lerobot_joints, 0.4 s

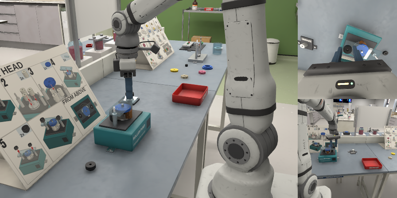R joints 24 4 116 0 60 135, 429 -169 132, -1 0 -100, -35 94 0, 34. Torso joints 391. Camera 103 647 484, 28 -88 -39, -95 -30 -1
{"j1.pos": 24.4, "j2.pos": 4.2, "j3.pos": 115.8, "j4.pos": -0.5, "j5.pos": 60.3, "j6.pos": 135.4, "grip.pos": 31, "t1.pos": 391.3}

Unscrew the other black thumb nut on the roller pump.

{"j1.pos": 24.6, "j2.pos": 4.1, "j3.pos": 115.9, "j4.pos": -0.2, "j5.pos": 60.1, "j6.pos": 166.8, "grip.pos": 0, "t1.pos": 391.3}
